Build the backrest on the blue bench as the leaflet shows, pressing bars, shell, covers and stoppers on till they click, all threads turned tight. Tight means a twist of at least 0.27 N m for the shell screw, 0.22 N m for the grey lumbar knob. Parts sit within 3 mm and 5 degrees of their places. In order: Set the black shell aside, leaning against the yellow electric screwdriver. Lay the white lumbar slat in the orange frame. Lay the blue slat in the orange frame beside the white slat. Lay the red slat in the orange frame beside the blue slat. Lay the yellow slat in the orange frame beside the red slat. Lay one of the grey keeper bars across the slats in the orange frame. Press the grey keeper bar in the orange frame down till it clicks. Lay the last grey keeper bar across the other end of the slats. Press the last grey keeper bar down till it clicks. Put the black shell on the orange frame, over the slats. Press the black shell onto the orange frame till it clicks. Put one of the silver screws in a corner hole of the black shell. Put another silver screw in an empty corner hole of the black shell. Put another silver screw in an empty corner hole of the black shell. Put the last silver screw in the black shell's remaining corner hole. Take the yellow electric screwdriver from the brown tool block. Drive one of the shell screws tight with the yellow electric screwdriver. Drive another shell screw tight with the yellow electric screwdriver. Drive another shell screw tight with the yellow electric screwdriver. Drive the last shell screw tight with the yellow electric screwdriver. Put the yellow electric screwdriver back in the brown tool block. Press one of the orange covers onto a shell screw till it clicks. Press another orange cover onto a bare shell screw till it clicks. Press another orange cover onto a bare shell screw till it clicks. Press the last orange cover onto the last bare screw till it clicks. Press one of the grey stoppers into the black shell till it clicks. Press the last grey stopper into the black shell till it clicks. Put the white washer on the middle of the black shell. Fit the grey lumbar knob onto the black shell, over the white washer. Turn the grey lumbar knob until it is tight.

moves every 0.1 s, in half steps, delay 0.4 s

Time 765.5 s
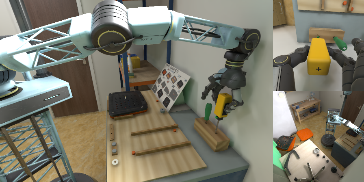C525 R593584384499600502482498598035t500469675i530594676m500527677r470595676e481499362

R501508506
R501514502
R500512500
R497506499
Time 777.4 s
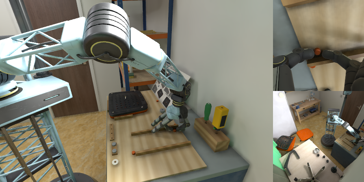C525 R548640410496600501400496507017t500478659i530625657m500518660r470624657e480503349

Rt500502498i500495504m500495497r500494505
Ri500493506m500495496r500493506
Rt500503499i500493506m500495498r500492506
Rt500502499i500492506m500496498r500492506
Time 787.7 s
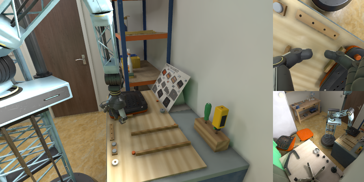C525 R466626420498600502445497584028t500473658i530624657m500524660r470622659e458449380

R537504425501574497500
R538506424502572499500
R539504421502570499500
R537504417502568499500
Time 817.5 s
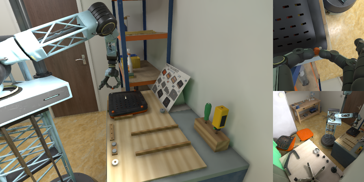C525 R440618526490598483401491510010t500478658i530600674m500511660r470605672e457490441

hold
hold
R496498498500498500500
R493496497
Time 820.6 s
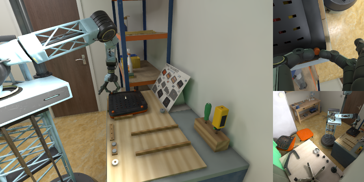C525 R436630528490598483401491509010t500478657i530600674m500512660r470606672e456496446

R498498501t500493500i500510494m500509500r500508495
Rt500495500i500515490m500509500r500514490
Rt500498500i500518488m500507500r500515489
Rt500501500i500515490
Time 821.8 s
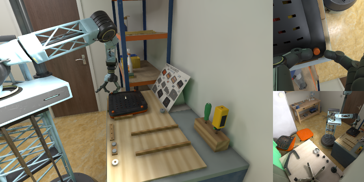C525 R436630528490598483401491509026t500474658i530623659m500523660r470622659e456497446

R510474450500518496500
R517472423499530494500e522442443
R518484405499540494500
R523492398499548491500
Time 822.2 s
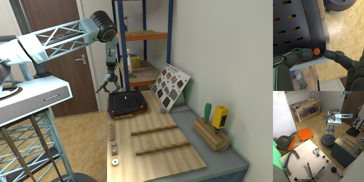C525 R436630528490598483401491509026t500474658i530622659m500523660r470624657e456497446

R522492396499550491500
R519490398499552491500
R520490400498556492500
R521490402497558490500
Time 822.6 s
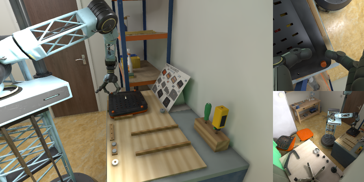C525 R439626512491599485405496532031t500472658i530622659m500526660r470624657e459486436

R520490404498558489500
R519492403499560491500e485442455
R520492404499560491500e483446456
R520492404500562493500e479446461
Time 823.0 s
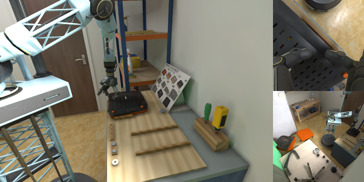C525 R443624492493599488425502566032t500471658i530622659m500526660r470624657e459471425

R516490406500562493500e473444470
R516490406500562493500e472448472
R518492405499562491500e472452477
R521492406500564493500e471456478
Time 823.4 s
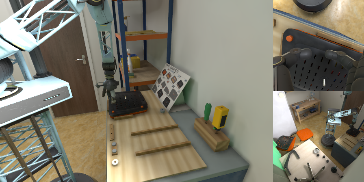C525 R446623472495599491459507591032t500471658i530622659m500526660r470624657e456459416

R518492405500564493500e470458481
R518492405501562495500e471462482
R518492405503562493500e474466483
R520492404503562493500
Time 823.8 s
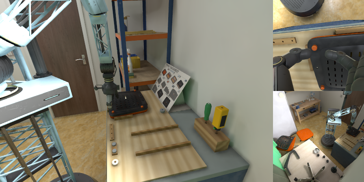C525 R450621453497600493503507600032t500471658i530623659m500526660r470624657e450448410

R520492404501560495500
R519492403501558495500
R519492403502558496500
R520490400502556496500
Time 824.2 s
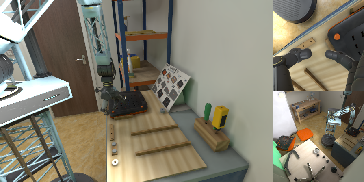C525 R453620434499600496547504588032t500471658i530623659m500526660r470624657e444440406

R521492399502554496500
R520496397503550498500
R520504400503546498500
R519526410503540498500
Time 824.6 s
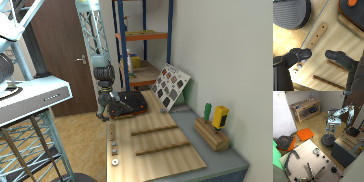C525 R457618414501600499579500561032t500471658i530623659m500526660r470624657e441435401

R513550427503534498500
R509564460502520499500
R506562483
R501538497
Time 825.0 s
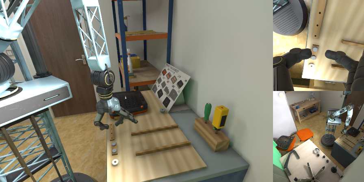C525 R461618394502600501595498530032t500471658i530623659m500526660r470624657e442434389

R498514501
hold
hold
hold
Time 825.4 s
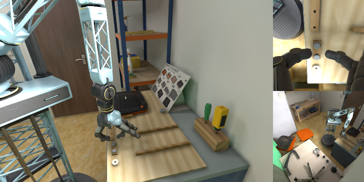C525 R462630386503600502598497518032t500471658i530623659m500526660r470624657e452444389

hold
R500514500
R498528501499500498500
R499534503
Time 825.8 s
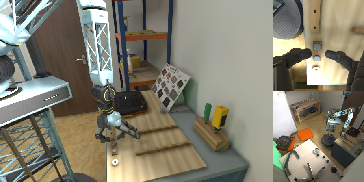C525 R462630386503600502598497519032t500471658i530623659m500526660r470624657e454446392

R499526503
R499518498
R499514498
hold
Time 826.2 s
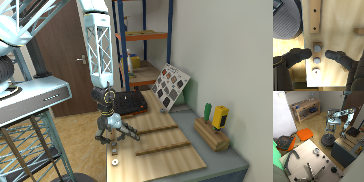C525 R462634386504600501598496519032t500471658i530623659m500526660r470624657e455449395

R500504500
hold
Rt500504500i500502498m500498500
Rt500507500m500495500
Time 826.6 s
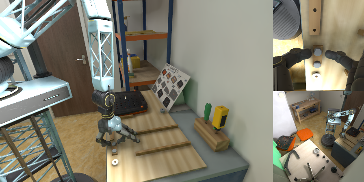C525 R462638386504600501598496519032t500471658i530623659m500526660r470624657e458453399

hold
Rm500495500
Rm500495500
Rt500502500m500495500
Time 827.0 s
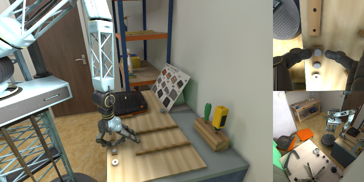C525 R462638386504600501598496519030t500473658i530622659m500526660r470624657e458454399

Rt500498499m500495500
Rm500495500
Rt500500499m500499499
Rt500503499i500501499m500498498r500496503
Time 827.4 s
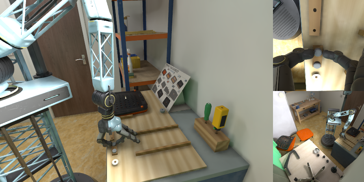C525 R462638386504600501598496519019t500478658i530622660m500520660r470624657e458454399

Rt500503499i500498501r500493506
Ri500497502m500498499r500492506
Ri500498502r500494505
Rr500493505
hold
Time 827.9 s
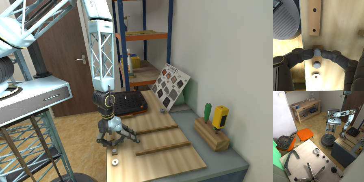C525 R462638386504600501598496519016t500477658i530621660m500516660r470624658e458454399

Ri500502498r500495503
hold
hold
hold
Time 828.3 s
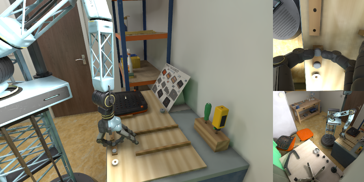C525 R462638386504600501598496519015t500478657i530615665m500516659r470615664e458454399

hold
hold
hold
Rt500502500i500504497r500499501
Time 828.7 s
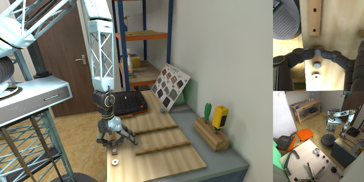C525 R462638386504600501598496519015t500478657i530613667m500516659r470611667e458454399

hold
Rt500502499m500497499r500498502
R500500500i500503498
Rt500502499r500498502
Ri500501499r500498501
Rt500503499r500498501
hold
Ri500497502m500496499r500498501
R500498500i500496503
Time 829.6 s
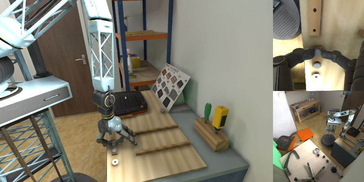C525 R462638386504600501598496519015t500478658i530615665m500516659r470609669e458454399

R500492500i500495503r500498501
R500488500r500498501
R500484500t500503499m500495498r500498501
R499484498i500496502r500498501
R499482498i500495503r500498501
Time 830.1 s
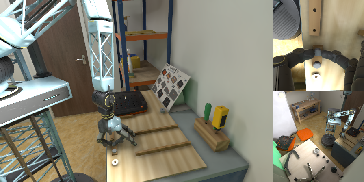C525 R462638386504600501598496519015t500479658i530612667m500516660r470606671e458454399

R502478508
R508468525498504501500i500496502
R520468549498508501500
R532478577500514500500
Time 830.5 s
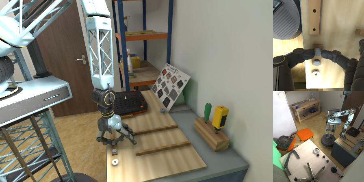C525 R462635386504600501598496519015t500479658i530609669m500516660r470604671e456451398

R539490598501518502500t500504498i500498501r500498501
R542492605501520502500
R542492605500522500500
R542492605502524499500
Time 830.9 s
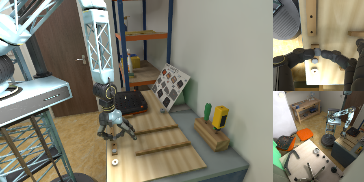C525 R464629391504600500599496516014t500479658i530603672m500516660r470603672e452445396

R543494607502524499500e498512536
R544494604502524499500
R543492603502526499500
R541492604502526499500
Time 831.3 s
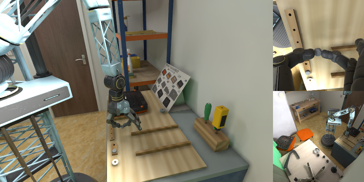C525 R473628411503600499600497502014t500479658i530601673m500516660r470601673e450445402

R542492605502526499500
R542492605500526500500
R541492604500526500500
R544492604501526497500
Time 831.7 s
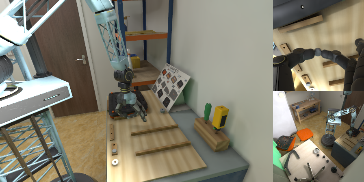C525 R482626432503600499599497484014t500479658i530601673m500516660r470601673e450448410

R544494604501524497500
R544492604501522497500e497538550
R541492601502520499500
R539494598502520499500
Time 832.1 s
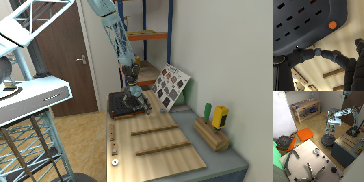C525 R491625453503600499594497466014t500479658i530601673m500516660r470601673e449452420

R534502585502516499500
R525516566501510497500
R517522536
R506514515
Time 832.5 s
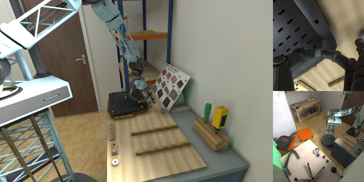C525 R499624472503600498588496452014t500479658i530601673m500516660r470601673e448460431

R502502503502500499500
hold
hold
R500504500500500500500
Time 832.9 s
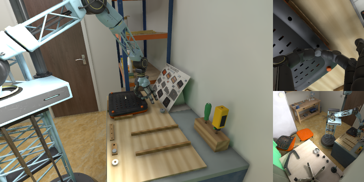C525 R506625487503600498583496444014t500479658i530601673m500516660r470601673e448469439

R502508499499502503500
R502510499
R502510499
R500510500
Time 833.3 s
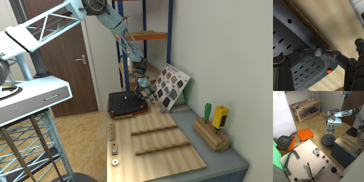C525 R507626489503600498582496444014t500479658i530601673m500516660r470601673e449469439

R498508501
R500506500
hold
hold
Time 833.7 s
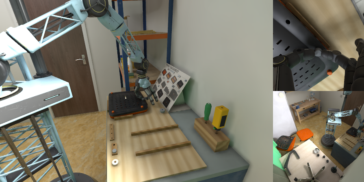C525 R507628488502600498582497443014t500479658i530601673m500516660r470601673e450471439

hold
R500502500
R500504500
R500506500
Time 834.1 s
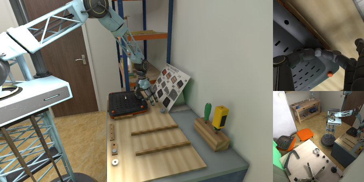C525 R507630489502600498582497443014t500479658i530601673m500516660r470601673e450472440

R500506500
R500508500
R500512500
R500514500
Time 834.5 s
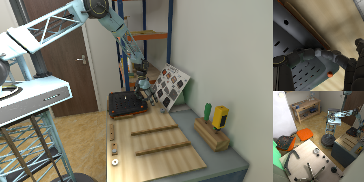C525 R507630489502600498582497443014t500479658i530601673m500516660r470601673e450472440

R499514498
hold
hold
hold
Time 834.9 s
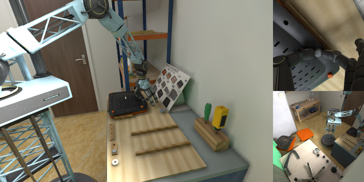C525 R507631489502600498582497443015t500479657i530601673m500517660r470601673e450473440

R498504501
R498500501t500502499m500496499
R498498501t500501500m500498500
Rt500499500m500500499
Rm500501500
Rt500498500
Rt500498500m500502500
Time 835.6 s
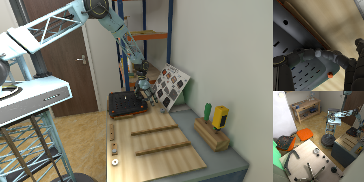C525 R507631489502600498582497443015t500479657i530601673m500517660r470601673e450473440

Rt500496500m500504500
Rt500494500i500508496m500507500r500508496
Rt500495500i500515491r500514492
Ri500518488r500516490
Ri500514490r500515489
Ri500510492r500511491
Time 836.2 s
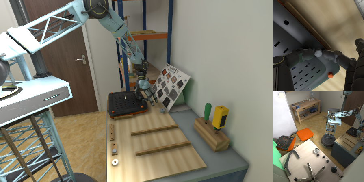C525 R507631489502600498582497443021t500476657i530601673m500520660r470601673e450473440

Rt500500501i500506495
Ri500503497
Ri500503497r500502498
Ri500504497m500501500
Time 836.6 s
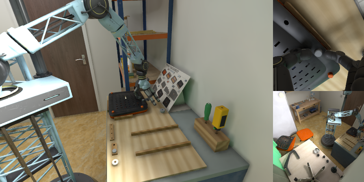C525 R507631489502600498582497443029t500472657i530620661m500525660r470619662e450473440

Ri500504496
Ri500503497
R497488490500498500500t500499500i500501499
R492466475500496500500m500501500
R482460446500492500500
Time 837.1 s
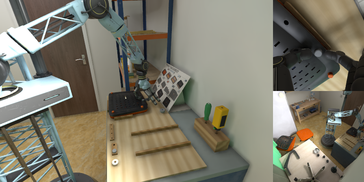C525 R507631489502600498582497443030t500472658i530622660m500525660r470624657e450473440

R469476413500488500500
R462498393500484500500
R459504385500480500500
R459504385498478501500
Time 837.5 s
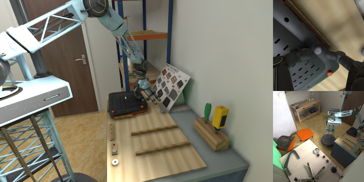C525 R506628487502600498583497444031t500472658i530625657m500526660r470624657e449470438

R459504385499476503500
R459506385499476503500
R459506385500474500500
R459504385500474500500
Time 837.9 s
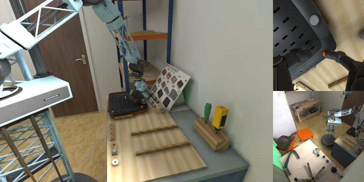C525 R499626468503600499588496453032t500472658i530625657m500526660r470625657e449459428

R459504387498474501500
R460506386499474503500
R459506385499474503500
R461506384498476501500
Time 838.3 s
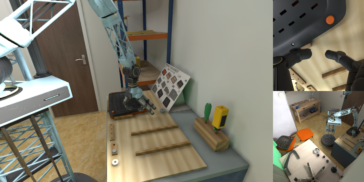C525 R491627447503600499594497467032t500472658i530625657m500526660r470625657e450452416

R459506385500476500500
R459506387500476500500
R459506385498478501500
R460504386498478501500
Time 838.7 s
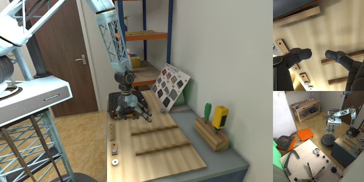C525 R482628425503600500599497486032t500472658i530625657m500526660r470625657e452447404

R461504391500482500500
R464504400500484500500
R470504415498488501500
R480504442e506504483
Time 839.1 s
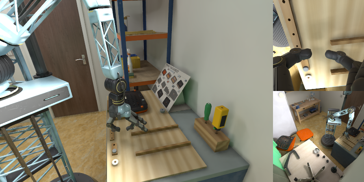C525 R472629399503600500600497505032t500472658i530625657m500527660r470625657e453445393

R491502473498498501500e503502498
hold
hold
R500500500500500500500
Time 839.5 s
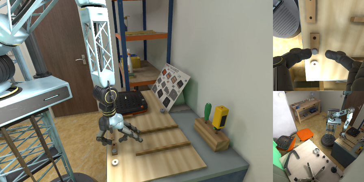C525 R465630379503600501598497518032t500472658i530625657m500527660r470625657e454445383

R500500500
R500502500
R500514500
R501528502
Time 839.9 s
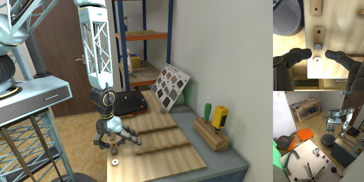C525 R463630375503600501598497519032t500472658i530625657m500527660r470625657e455445382

R502534499
R502530499501500497500
R500522500
R500514500
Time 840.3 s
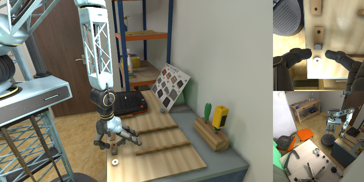C525 R463631375503600501598497519032t500472658i530625657m500527660r470625657e456446383

R500508500
hold
hold
hold
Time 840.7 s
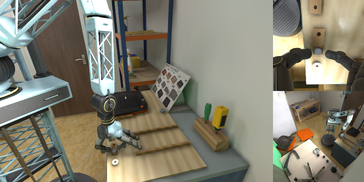C525 R464637375504600501598496519032t500472658i530625657m500527660r470625657e460453387

Rt500504500m500497500
Rt500505500m500495500
Rt500505500
Rt500504500m500495500
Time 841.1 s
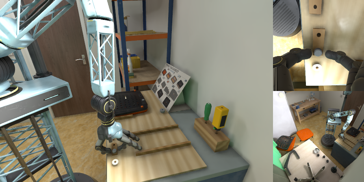C525 R464638375504600501598496519032t500472658i530625657m500527660r470625657e461454388

Rm500495500
Rt500503500m500495500
Rm500495500
Rt500504499m500495500
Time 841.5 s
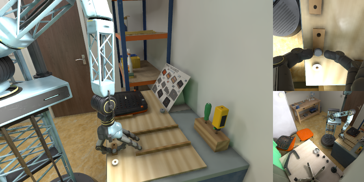C525 R464638375504600501598496519024t500475658i530625657m500523660r470625657e461454389

Rt500499499m500499500
Rt500501498i500497503m500497498r500497503
Rt500502498i500493506m500496497r500493506
Rt500503499i500493506m500495498r500493506
